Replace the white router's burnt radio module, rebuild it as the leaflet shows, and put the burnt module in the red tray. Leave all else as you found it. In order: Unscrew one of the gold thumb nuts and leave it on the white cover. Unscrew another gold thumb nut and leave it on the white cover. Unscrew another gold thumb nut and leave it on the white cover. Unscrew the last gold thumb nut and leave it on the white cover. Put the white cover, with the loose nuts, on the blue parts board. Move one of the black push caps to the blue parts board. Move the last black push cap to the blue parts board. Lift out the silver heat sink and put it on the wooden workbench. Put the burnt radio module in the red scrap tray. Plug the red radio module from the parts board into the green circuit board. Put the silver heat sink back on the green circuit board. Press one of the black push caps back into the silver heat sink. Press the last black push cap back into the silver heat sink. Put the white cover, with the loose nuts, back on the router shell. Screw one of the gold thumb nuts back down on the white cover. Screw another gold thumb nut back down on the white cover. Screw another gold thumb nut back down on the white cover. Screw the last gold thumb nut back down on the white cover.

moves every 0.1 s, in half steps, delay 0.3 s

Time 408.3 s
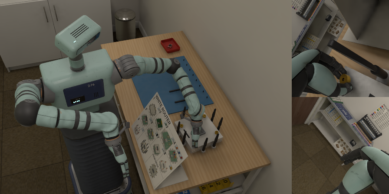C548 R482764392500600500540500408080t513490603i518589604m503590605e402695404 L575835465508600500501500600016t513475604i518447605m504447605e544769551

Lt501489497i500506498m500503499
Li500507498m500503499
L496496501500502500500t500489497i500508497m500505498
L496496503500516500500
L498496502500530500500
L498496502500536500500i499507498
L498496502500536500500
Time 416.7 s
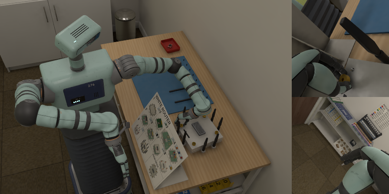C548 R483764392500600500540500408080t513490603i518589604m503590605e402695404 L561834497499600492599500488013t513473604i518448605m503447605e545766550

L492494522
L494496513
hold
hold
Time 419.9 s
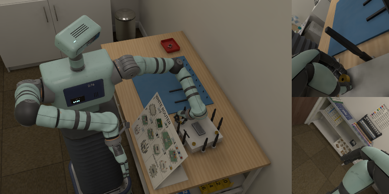C548 R482764392500600500540500408080t513490603i518589604m503590605e402695404 L560835502496600495578500438017t513475605i518446606m503445605e548765547

hold
Lm500499500
hold
hold
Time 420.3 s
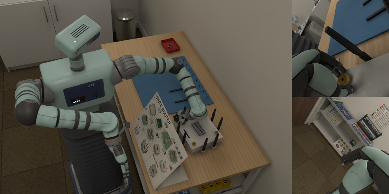C548 R482764392500600500540500408080t513490603i518589604m503590605e402695404 L560835502496600495578500438029t513482605i518440606m503440605e548765547

L495496507
L488496521498502502500
L481496516496504503500
L477496496
L476498482t499497499
L478498482t497494499
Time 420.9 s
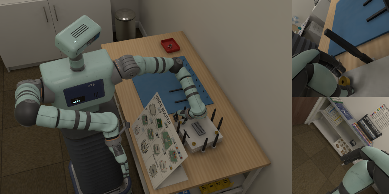C548 R483764392500600500540500408080t513490603i518589604m503590605e402695404 L558835504495600494578500437031t513483605i518440606m503440605e546764549

L491496483t498493499
L511496482t499494499
L524496485t500499500
L526496495t500501500
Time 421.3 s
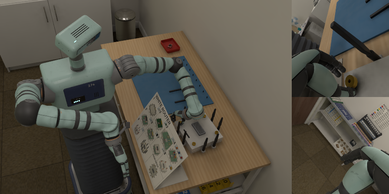C548 R482764392500600500540500408080t513490603i518589604m503590605e402695404 L555835500495600494577500437030t512482604i518440606m503440605e547765548

L524498510
L524498522
L525496524e497504505
L528496519i500503499
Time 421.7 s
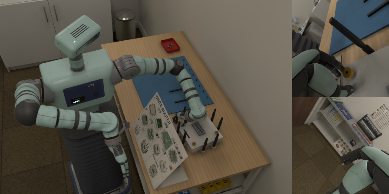C548 R483764392500600500540500408080t513490603i518589604m503590605e402695404 L560835499494600494577500437029t512481604i518438606m503440605e548766545

L515498514m501505499
L488498510m501506499
L467496508m500506499
L459494510m500502500
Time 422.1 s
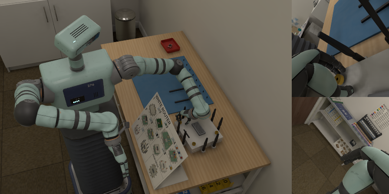C548 R482764392500600500540500408080t513490603i518589604m503590605e402695404 L565835503495600493577500437031t512481604i518440605m503435606e548766546

L460496503m500499500
L467496488
L474498479
L478498482
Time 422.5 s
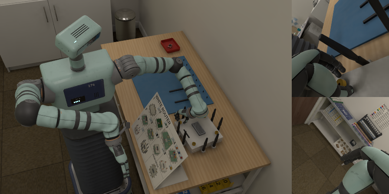C548 R483764392500600500540500408080t513490603i518589604m503590605e402695404 L559835505495600494577500437029t512482604i518440605m504441605e546765550

L491496485t498493499
L513496481t499495500
L524496485t500499500
L526496495
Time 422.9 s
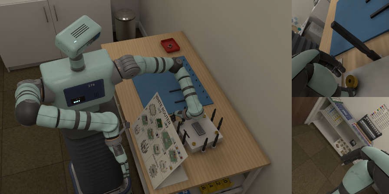C548 R482764392500600500540500408080t513490603i518589604m503590605e402695404 L555835501495600494577500437030t512482604i518440605m504440605e547765548

L526498507
L524498520
L525496526i500503500
L528496521i500504500
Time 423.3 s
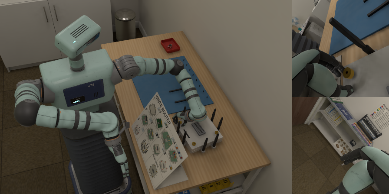C548 R482764392500600500540500408080t513490603i518589604m503590605e402695404 L560835499495600494577500437030t512481604i518438605m504440605e548766544

L515496515i500501500m500505499
L488498510m500506499
L467496508m500505499e490504520
L459496510
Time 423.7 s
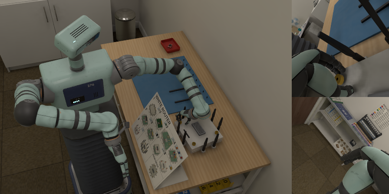C548 R482764392500600500540500408080t513490603i518589604m503590605e402695404 L565835503495600493577500437031t512481604i518440605m504436606e548765545

L460496503m500499500
L467496488
L474498479
L478498482
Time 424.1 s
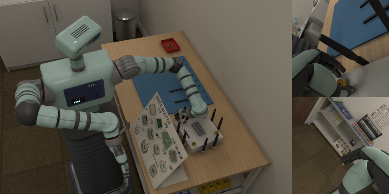C548 R482764392500600500540500408080t513490603i518589604m503590605e402695404 L559835505495600494577499437028t513481604i518440605m504441605e546765550

L491496485t498494499
L511496482t499496500
L524496485t500499500
L528496495
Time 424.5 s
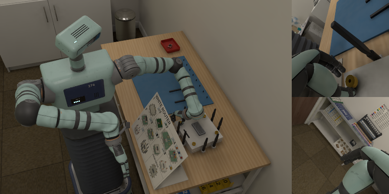C548 R483764392500600500540500408080t513490603i518589604m503590605e402695404 L555835501495600494577500437031t513483604i518440605m503440605e547766548

L526496507
L522498520
L525498526
L528496521i500504500
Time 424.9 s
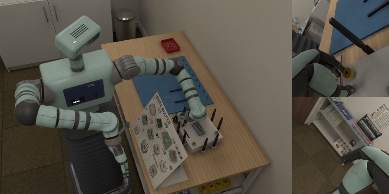C548 R482764392500600500540500408080t513490603i518589604m503590605e402695404 L560835499495600494577500437030t512481604i518438605m503440605e548766545

L515496515i500501500m501505499
L488496510m500506499
L467496508m500505499
L459496510m500502500
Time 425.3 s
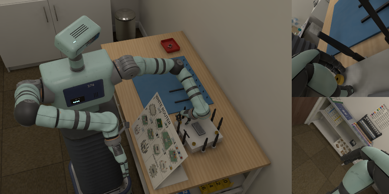C548 R482764392500600500540500408080t513490603i518589604m503590605e402695404 L565835503495600493577500437031t512481604i518440605m503435606e548765546

L462496503m500499500
L467496488
L474498479
L478498482e499514492
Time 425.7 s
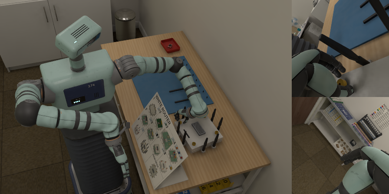C548 R482764392500600500540500408080t513490603i518589604m503590605e402695404 L559835505495600494577500436029t513482604i518440605m504441605e547764550

L491496485t498494499
L511496482
L524496485t500499500
L528496495
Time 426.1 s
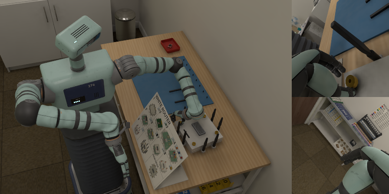C548 R483764392500600500540500408080t513490603i518589604m503590605e402695404 L555835501495600494577500437031t513483604i518440605m503440605e547766548

L526498507
L523498522
L525496526
L528496521i500504500
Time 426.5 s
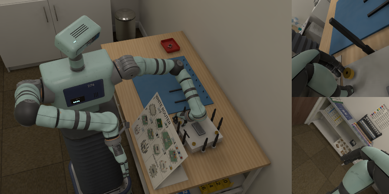C548 R482764392500600500540500408080t513490603i518589604m503590605e402695404 L560835499495600494577500437030t512481604i518438605m503440605e548766545

L515498514i500501500m501505499
L487498508m500506499
L467496508m500505499
L459494510
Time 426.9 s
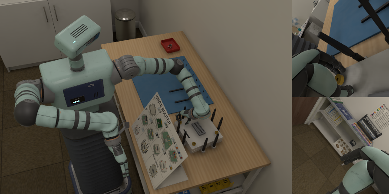C548 R482764392500600500540500408080t513490603i518589604m503590605e402695404 L565835504495600493577500437031t512481604i518440605m503437606e548765545

L460496503m500500501
L467496488m500499500
L474498480
L479498484m500499500
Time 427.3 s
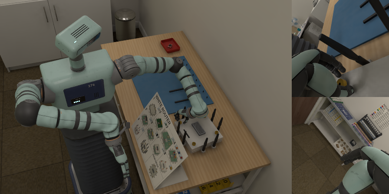C548 R482764392500600500540500408080t513490603i518589604m503590605e402695404 L558835505496600494577499437031t514484605i518440605m503441605e547764550

L497496493t498494499
L523496502t499494499
L530496507t500498500
L517496505t501500500
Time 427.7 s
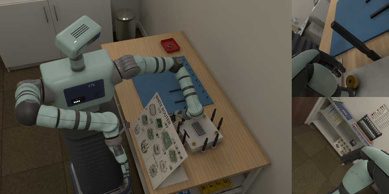C548 R483764392500600500540500408080t513490603i518589604m503590605e402695404 L555835501495600494577500436031t513483605i518440605m503440605e547765548

hold
hold
Lt500501500
L494496509e493506507
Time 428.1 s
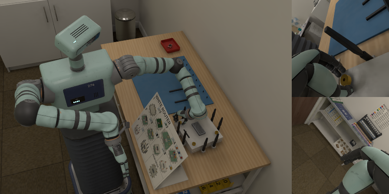C548 R483764392500600500540500408080t513490603i518589604m503590605e402695404 L560835502495600494577500437028t512481604i518440605m503440605e548765547

L488496523
L483496515
L477496494
L476496482
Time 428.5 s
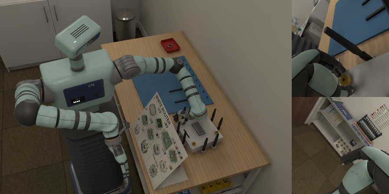C548 R482764392500600500540500408080t513490603i518589604m503590605e402695404 L559835503495600494577500437029t513482604i518440605m503440605e547765549

L478498482t498494500
L491496483t498493500
L511496482
L524496485t500499500
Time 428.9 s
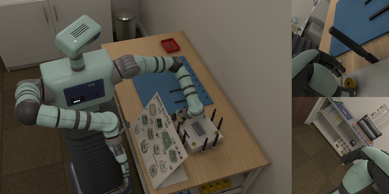C548 R483764392500600500540500408080t513490603i518589604m503590605e402695404 L555835502495600494577500437034t513486605i518440605m503440605e547765549

L526498495
L526498509
L524496522t500501500
L525496524
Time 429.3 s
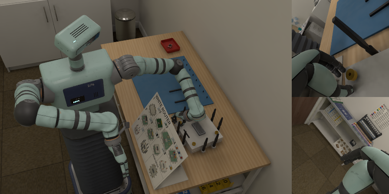C548 R482764392500600500540500408080t513490603i518589604m503590605e402695404 L558835498495600494577500437028t512480605i518440605m503440605e548766545

L528496519i500504500
L515496515i500501500m501505499
L488496510
L467496508m500505499
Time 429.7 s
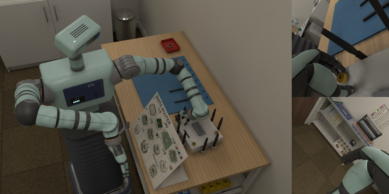C548 R482764392500600500540500408080t513490603i518589604m503590605e402695404 L564835502495600494577500437032t512481605i518439605m503435606e548765545

L457496510m500502499
L460496503m499500500
L467496488m500499500e496510501
L474498479
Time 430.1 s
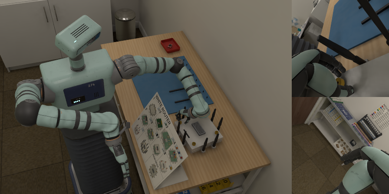C548 R483764392500600500540500408080t513490603i518589604m503590605e402695404 L561835504495600494577500437029t512481605i518440605m504441605e547764549

L478498482t497494499
L491496485t498493499
L513496481
L526496485t500499500
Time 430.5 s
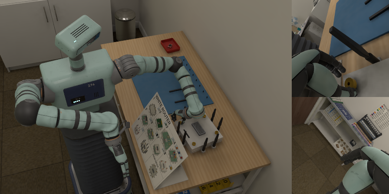C548 R483764392500600500540500408080t513490603i518589604m503590605e402695404 L555835502495600494577500437034t513486605i518440605m504440605e547765549

L526496495
L524498508
L524498522
L525496526
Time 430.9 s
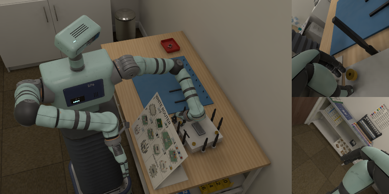C548 R482764392500600500540500408080t513490603i518589604m503590605e402695404 L558835499495600494577500437028t512481604i518440605m504440605e548766545

L528496521m500501500
L515496514m500504499
L487496508m500505499
L467496510m500505499
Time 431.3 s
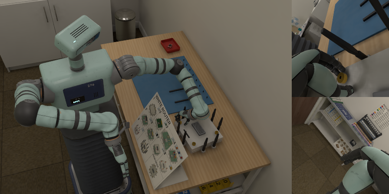C548 R482764392500600500540500408080t513490603i518589604m503590605e402695404 L564835503495600494577500437031t512481604i518439605m503436606e548765545

L459496512
L462496503m501500500
L467496486m500499500
L474498479
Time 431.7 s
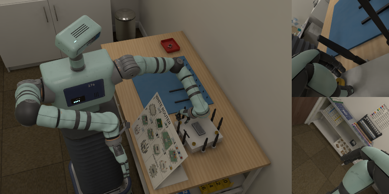C548 R483764392500600500540500408080t513490603i518589604m503590605e402695404 L560835505495600494577500436028t512481604i518440605m503441605e547764549

L478498482
L491496483t498493499e502512489
L511496482t499495499e506514478
L524496487t500499500
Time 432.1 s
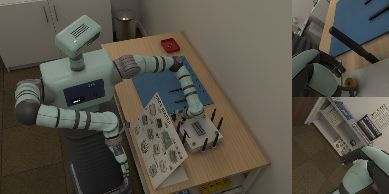C548 R483764392500600500540500408080t513490603i518589604m503590605e402695404 L555835502495600494577500437034t513486605i518440605m503440605e547764548

L528496495
L526498507
L523498522
L523496526
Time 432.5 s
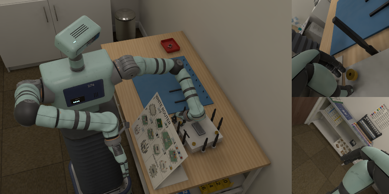C548 R482764392500600500540500408080t513490603i518589604m503590605e402695404 L558835499495600494577500437028t512481604i518440605m503440605e548766545

L528496521i500504499
L517498513i500501500
L487498508m501505499
L465496509m500505499
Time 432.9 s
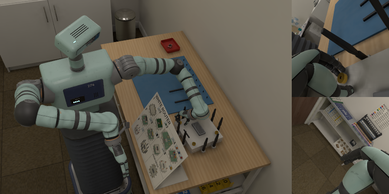C548 R482764392500600500540500408080t513490603i518589604m503590605e402695404 L564835503495600494577500437031t512481604i518439605m503436606e548765545

L459494510m500502500
L462496503m500499500
L467496488
L474498480
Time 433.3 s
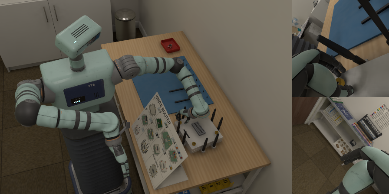C548 R483764392500600500540500408080t513490603i518589604m503590605e402695404 L561835505495600494577500436028t512481605i518440605m504441605e547764549

L478498482
L491496483t498493499
L511496482
L524496487t500499500
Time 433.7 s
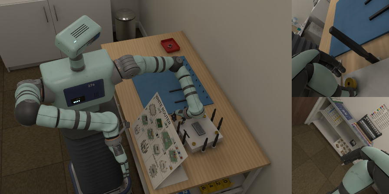C548 R483764392500600500540500408080t513490603i518589604m503590605e402695404 L555835502495600494577500437034t513486605i518440605m504439605e547764548

L528496495
L526498507e499506496
L523496522e495504507
L525496526
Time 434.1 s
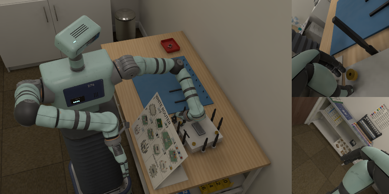C548 R482764392500600500540500408080t513490603i518589604m503590605e402695404 L558835499495600494577500437029t512481604i518440605m504439605e549765544

L528498521
L508498509m500505500
L471498495m500505499
L458496492m500505499
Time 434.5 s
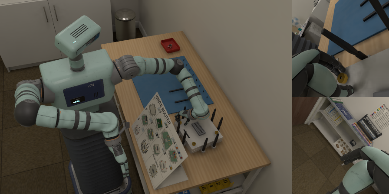C548 R482764392500600500540500408080t513490603i518589604m503590605e402695404 L564835503495600494577500437032t512481605i518440606m503435606e548765545

L473494495
Lm500501500
Lm500499501
L498498502
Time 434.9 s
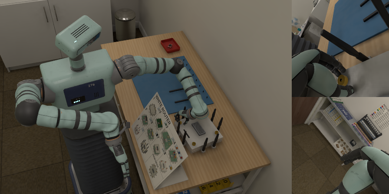C548 R483764392500600500540500408080t513490603i518589604m503590605e402695404 L560835502495600494577500436029t512481605i518440606m504441605e548765547

Lm500498500
Lm500499500
L498498502
hold
